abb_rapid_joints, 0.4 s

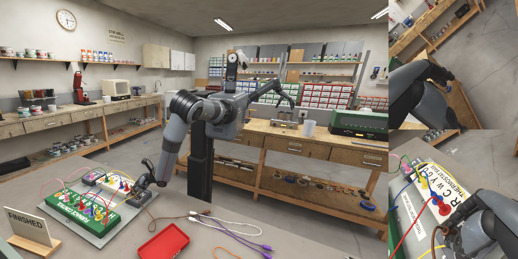R joints -35 112 -78 118 -126 26 103, -240 -494 71, -37 -66 -66, -64 69 -33, 1, tips 15 35 123, 25 59 125, 6 45 63, -14 43 56. L joints -30 64 65 106 86 -92 -12, 333 636 359, 0 0 -100, -100 0 0, 96, tips 17 13 122, 29 -106 123, 6 -107 125, -18 -107 121. Torso joints 757. Base. Camera 351 -993 634, -44 84 -32, 88 47 2
T_ROB_R: MoveAbsJ [-34.6,112.0,-77.6,118.2,-126.3,26.4,103.4], vmax, fine, tool0;
T_ROB_R: g_MoveTo 1.0;
T_ROB_R: Set_thumb [15.1,34.6,123.3];
T_ROB_R: Set_index [24.6,59.2,125.0];
T_ROB_R: Set_middle [5.6,45.0,63.3];
T_ROB_R: Set_ring [-13.6,43.0,56.1];
T_ROB_L: MoveAbsJ [-30.1,64.4,65.3,106.3,86.2,-91.5,-12.5], vmax, fine, tool0;
T_ROB_L: g_MoveTo 96.0;
T_ROB_L: Set_thumb [16.8,12.6,122.0];
T_ROB_L: Set_index [29.1,-106.0,123.5];
T_ROB_L: Set_middle [5.6,-106.9,124.6];
T_ROB_L: Set_ring [-18.0,-107.0,121.0];
Set_torso [757.0];
Set_base [0.0,0.0,0.0];

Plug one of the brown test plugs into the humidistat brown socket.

T_ROB_R: MoveAbsJ [-34.4,111.0,-77.5,117.3,-126.2,26.6,103.1], vmax, fine, tool0;
T_ROB_R: g_MoveTo 0.3;
T_ROB_R: Set_thumb [17.2,47.6,118.2];
T_ROB_R: Set_index [23.6,47.0,119.9];
T_ROB_R: Set_middle [5.6,44.5,63.7];
T_ROB_R: Set_ring [-13.4,42.5,56.3];
T_ROB_L: MoveAbsJ [-30.1,64.3,65.4,106.6,86.3,-91.6,-12.4], vmax, fine, tool0;
